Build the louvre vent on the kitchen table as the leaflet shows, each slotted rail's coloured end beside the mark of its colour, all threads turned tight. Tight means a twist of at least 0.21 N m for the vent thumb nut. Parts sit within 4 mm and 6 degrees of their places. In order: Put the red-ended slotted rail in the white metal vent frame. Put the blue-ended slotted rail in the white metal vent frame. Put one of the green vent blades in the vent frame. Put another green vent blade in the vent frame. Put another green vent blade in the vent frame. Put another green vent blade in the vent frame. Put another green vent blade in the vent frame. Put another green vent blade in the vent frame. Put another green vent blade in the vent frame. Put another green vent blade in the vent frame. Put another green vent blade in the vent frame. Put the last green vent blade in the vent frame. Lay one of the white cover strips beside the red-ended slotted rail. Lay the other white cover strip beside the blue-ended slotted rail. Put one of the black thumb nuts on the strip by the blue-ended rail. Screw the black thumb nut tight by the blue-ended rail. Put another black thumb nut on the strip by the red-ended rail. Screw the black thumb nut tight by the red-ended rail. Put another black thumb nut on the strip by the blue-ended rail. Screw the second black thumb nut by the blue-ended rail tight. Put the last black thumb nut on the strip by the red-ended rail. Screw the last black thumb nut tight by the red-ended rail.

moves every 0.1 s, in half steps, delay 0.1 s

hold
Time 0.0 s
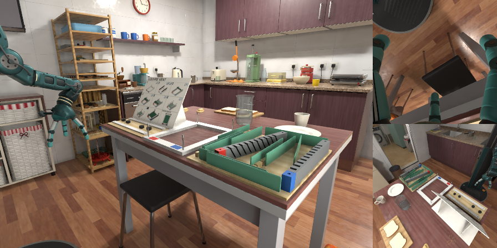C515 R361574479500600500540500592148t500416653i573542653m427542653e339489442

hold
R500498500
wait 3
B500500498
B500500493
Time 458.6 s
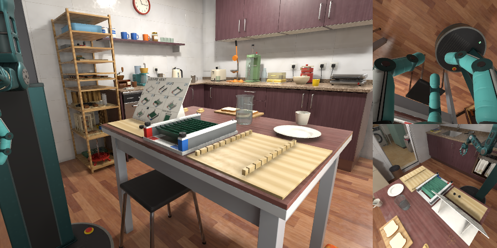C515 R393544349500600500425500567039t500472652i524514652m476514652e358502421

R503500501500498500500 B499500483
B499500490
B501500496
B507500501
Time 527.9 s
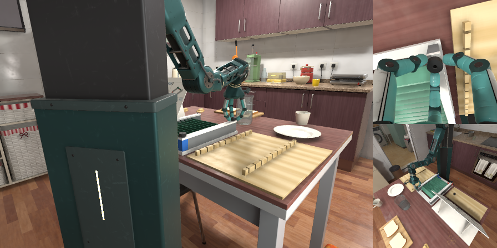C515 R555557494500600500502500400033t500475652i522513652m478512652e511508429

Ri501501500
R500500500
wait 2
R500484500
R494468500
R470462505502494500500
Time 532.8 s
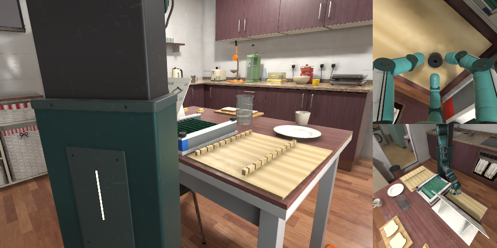C515 R450568511496600506576507435039t500472652i524514652m476514653e473528433

R500518500
R500508500
R500502500
Rt500502501i498499501m503498500
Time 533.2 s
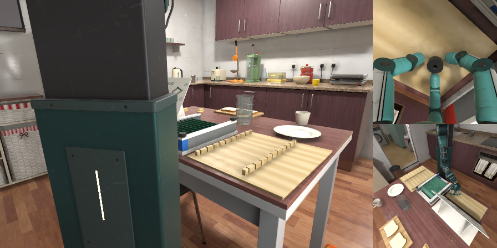C515 R450572511496600506576507435039t500472652i524514652m476514652e473529432

Rt500504500i496498500m504498500
Rt500504500m504497500
Rt500505500i495497500m504497500
Rt500504500i496497500m504498500
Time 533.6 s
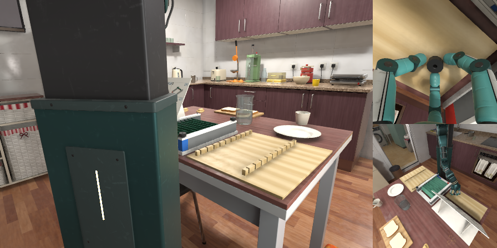C515 R450572511496600506576507435032t500476652i521512652m479512652e473529432

Rt500504500i496498500m504498500
Rt500505500i495497500m504498500
Rt500499500i499500500m504498500
Rt500502499i496498498m503498498
Rt500507496i490494494m509495495
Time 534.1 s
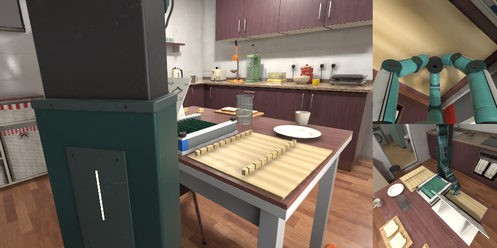C515 R450572511496600506576507435024t500479653i518510653m483510653e473529432

Rt500513494i484491491m514492492
Rt500514494i484490491m515491492
Rt500513495m515491492
Rt500512495
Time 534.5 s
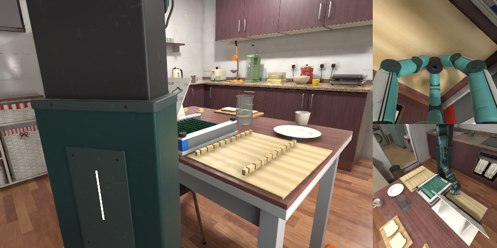C515 R450572511496600506576507435022t500480652i517510652m484509652e473529432

hold
hold
hold
R500486500
R500468500
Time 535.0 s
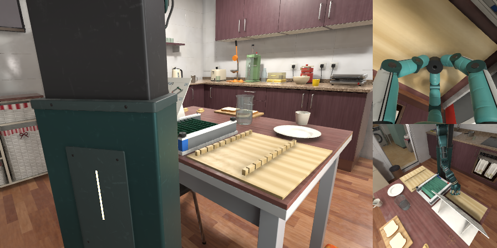C515 R450572511496600506576507435022t500480652i517510652m484509652e473529432

R500442502
R502424498
R514414490502500500500
R530420477502502502500
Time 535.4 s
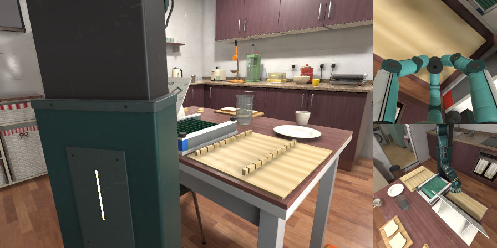C515 R450560511496600506576507435022t500480652i517510652m484509652e473528434

R557450467502506502500
R585482464502510500500
R604500472500514500500
R608502486498516500500
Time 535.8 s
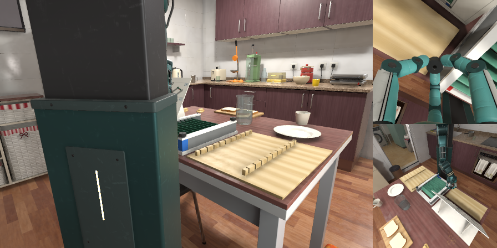C515 R463551505496600509572509431022t500480652i517510652m484509652e477529432

R608502496496516500500
R608502502496516498500
R608502508496514498500
R608500516496516498500
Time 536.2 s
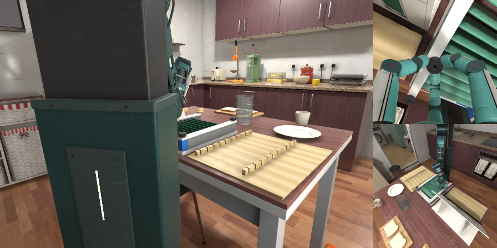C515 R485551504496600507564508423022t500480652i517510652m484509652e485529431

R605500528498516500500
R599500544498514500500
R585502562500512500500
R571500577500512498500
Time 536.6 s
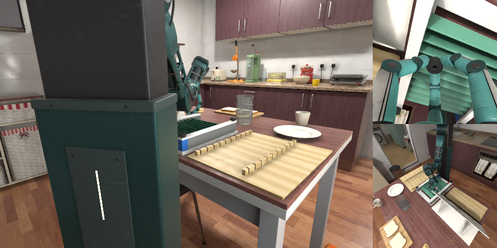C515 R506551511497600505556506417022t500480652i517510652m484509652e495524437

R556500585502510498500
R544500587502508498500
R519506576504506498500
R497510560
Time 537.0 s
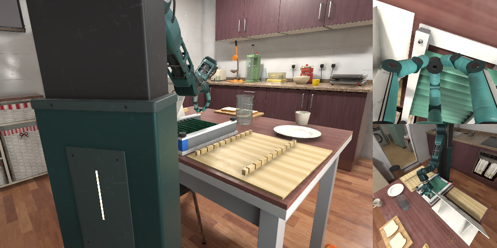C515 R517552528497600505550506414022t500480652i517510652m484509652e502513449

R483512542
R481510530
R486506516
R494502506
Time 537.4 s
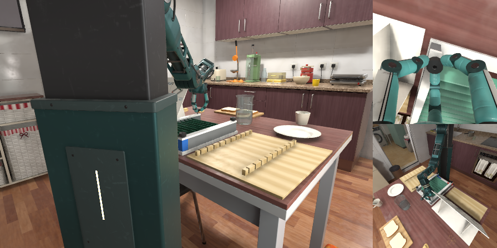C515 R514554536498600506550507413022t500480652i517510652m484509652e501506455

hold
hold
R500506500
R498510500
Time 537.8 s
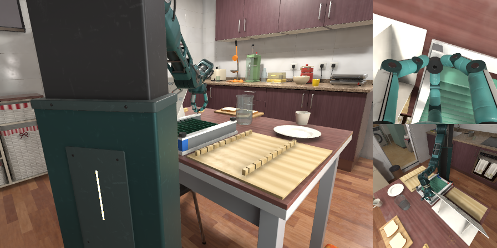C515 R514554536498600507550507413022t500480652i517510652m484509652e501506456

R498512500
R500510500500502498500
R500510500500516498500
R498508500498532500500i485490492
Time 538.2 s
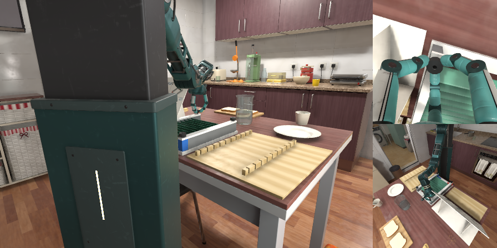C515 R514556536499600507548507413022t500480652i517510652m484509652e501506456

R498502502500540500500
R498502502500542500500
R498502500500542500500
R500502502500538500500
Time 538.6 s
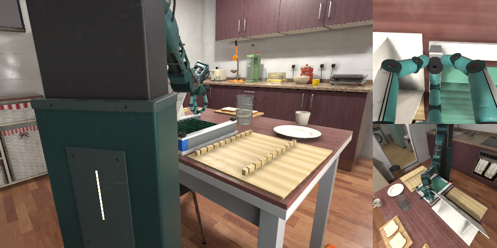C515 R514556536501600507523507403022t500481652i517510652m484509652e498510454

R500502502500524500500
Rt500512494i485490492m515491492
hold
hold
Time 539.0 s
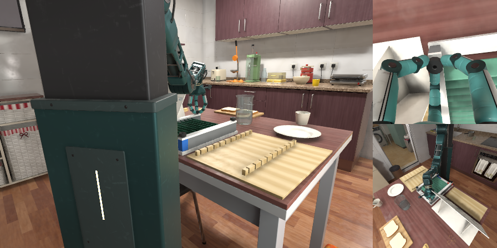C515 R514556536501600507508507401021t500481652i517510652m484509652e496511453

Rt500506498i492495497m508495497
Rt500500501i499500500m501500500
R500502500500502500500t500499500i501500500m499500500
Rt500498500i501501500m499501500
Rt500498499i502501499m498501499
Rt500498500
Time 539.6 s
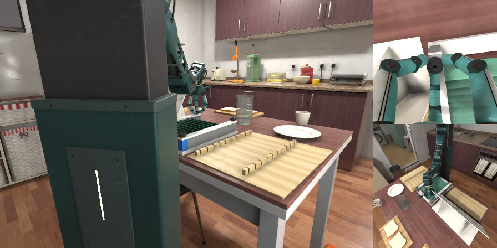C515 R514556536501600507508507401025t500479652i518511652m482510652e496511453

Ri502501500m498501500
Rt500499500m498501500
R500496500500500502500t500499500
R500492500500500504500t500499500m498501500
R502492500500482504500m500500501
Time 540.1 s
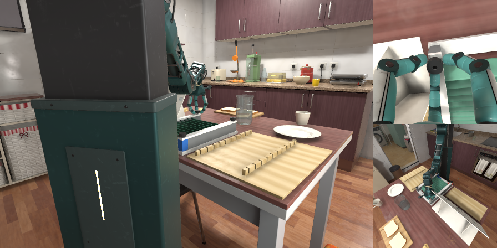C515 R514557536501600507508506401030t500477652i520512652m480511652e496511453

R502496500500452500500m500500501
R502500500502428498500
R500500502502418496500
R500500500502418496500t500504500i496498500m505497500
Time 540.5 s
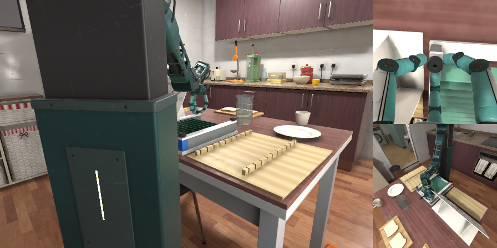C515 R514556536499600507535507407031t500476652i521512652m480512653e499508454

R500498500502418494500
R500498500502456498500t500504500i496498500m505497500
R500498500500524502500t500499500i499500499m501499499
R500500500498578506500t500503499i495497498m506496497
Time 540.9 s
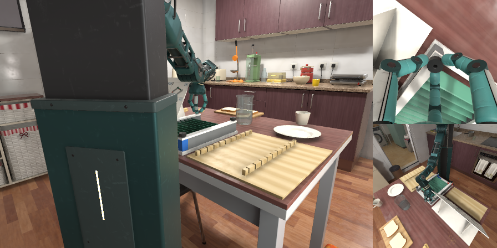C515 R514556536499600507576506435025t500479652i519511653m482510653e504500459

R500500500498598506500t500507497i491495495m510494494
R500500500498598506500t500504499i496497498m505497498
R498500500500600506500t500499500i501501501m499501501
R500498502500558504500i502501501m498501501
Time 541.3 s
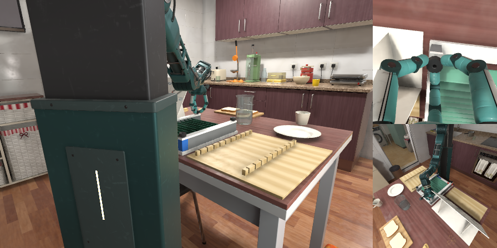C515 R514556536498600506526506404023t500479652i517510652m484509652e499509454

R500500500500484498500t500498500i503502501m497501501
R500500500500426494500t500497500m497502500
R500502500502404494500t500498500i502501500
R500498502502400494500t500505500i495497500m507496499
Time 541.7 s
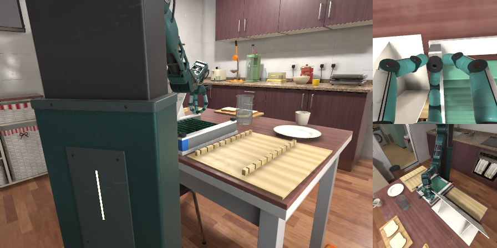C515 R514556536499600506523506403029t500477652i520512653m481511654e498510454

R500500500502400494500t500505500m506496499
R500498500502442498500t500505500
R500498500500516504500t500501499i497498498m504498498
R500500500498574506500t500505498i492495496m508495496
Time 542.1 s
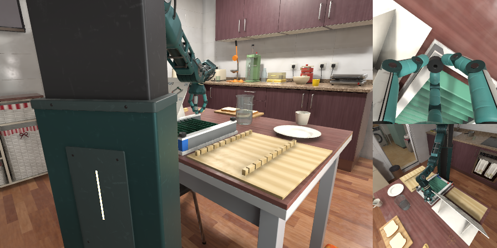C515 R514556536499600507574505433024t500480653i518511654m483510654e504500459

R500500500498596506500t500508496i488493493m513493493
R500500500500600506500t500504498i494497497m506496497
R500500500500600506500t500500501i501500501m499500501
R500498500500558504500t500498501i502501501m498501501
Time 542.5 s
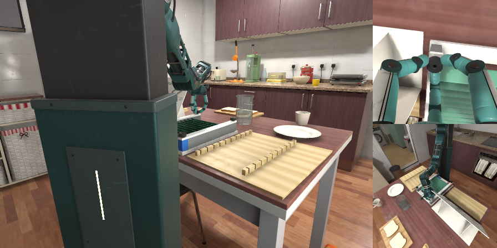C515 R514556536498600506526506404023t500480652i517510653m484509653e499509454

R498500500500484498500t500498500i503501501m498501500
R500500500500426494500t500497500i502501500m498501500
R500500500502404494500t500497500i503502500m497502500
R500498502502400494500t500506500i493496499m507496499
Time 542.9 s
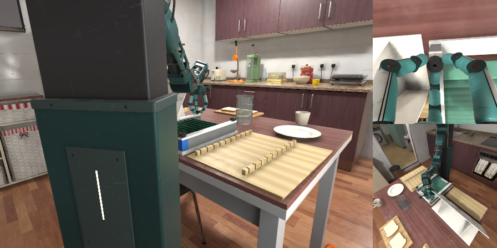C515 R514556536499600506524506403028t500477653i520511654m481511654e498509454

R500500500502400494500i493496499m507496499
R500498502502442498500t500507499
R500500500500516502500t500503498i495497497m505497497
R500502500498574506500t500506497i491495495m510494495
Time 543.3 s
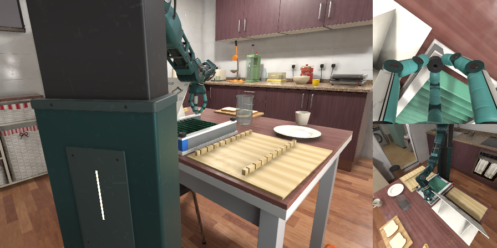C515 R514556536499600507574505433024t500480654i518510654m483510654e504500460

R500500500500598506500t500510495i487492493m514492492
R500500500500600506500t500505498i493496497m507496497
R500500500500600506500t500500501i500500501m499500501
R500498500500558504500t500499501i501501501m498501501
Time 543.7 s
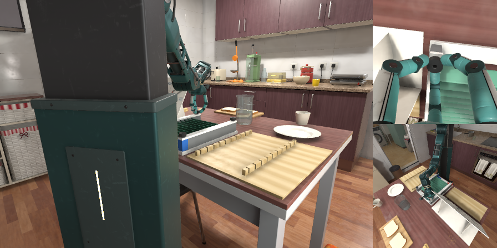C515 R514556536498600506526507404022t500480653i517510653m484509653e498509454

R498500500500484498500t500498500i502501500m498501500
R500502500500426494500t500498500i502501500m498501500
R500500500502404494500t500497500i503502500m497502500
R500498502502400494500t500503499i497498499m508495499
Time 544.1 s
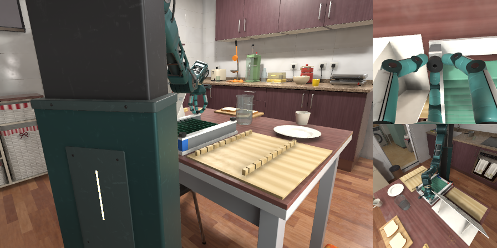C515 R514556536499600506524506403028t500477654i519511654m481511654e498510454

R500498500502400494500m508495498
R500498500502442498500i497498499m508495498
R502498502500516502500t500504498i494497497m506496496
R502500502498574506500t500507497i489494495m510494494
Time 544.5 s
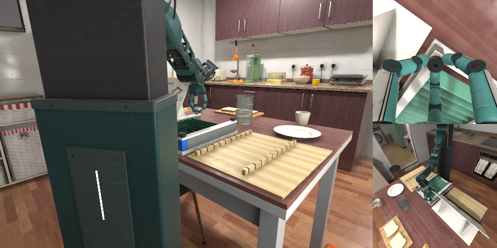C515 R514556536499600507575505434025t500479653i519511654m483510655e504500459

R500500502498596506500t500511495i485492492m515492491
R500498500500600506500t500505498i493496497m508496497
R500498500500600506500t500499501i501501501m500500501
R500498500500558504500t500498501i502501501m499501501
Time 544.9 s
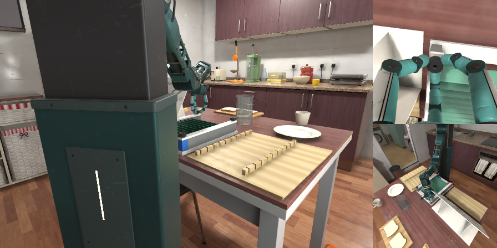C515 R514556536498600506526506404023t500480653i518510653m484509654e499509454

R500498500500484498500t500498500i503502500m498501500
R500500500502426494500t500497500i503502500
R500502500502404494500t500497500i503502500m497502500
R500500500502400494500t500507499i494497499m505497498
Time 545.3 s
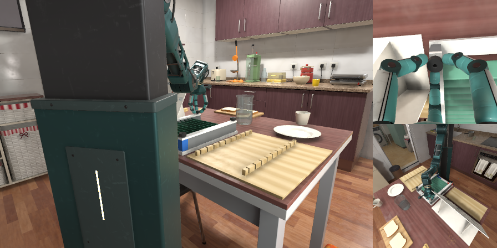C515 R514555536499600506515507401028t500478653i520511653m482511655e498510454

R500500500502400494500t500507499m504497498
R500498500502442498500t500507499
R500498500500516502500t500503499i497498499m505497498
R500500500498574506500t500506497i493496496m510494495
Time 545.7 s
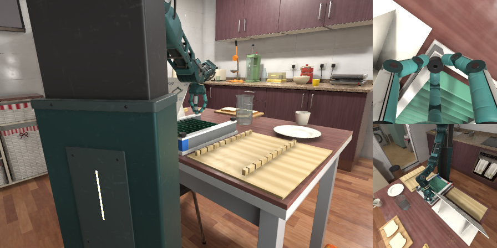C515 R514556536499600507575506434025t500480653i518511653m482510654e504500459

R500500498498596506500t500510496i489494494m515491493
R500500500498600506500t500505498i494497497m507496497
R500500500498600506500t500500501i501500501m499501501
R500498500500558504500t500499500i502501501m498501500
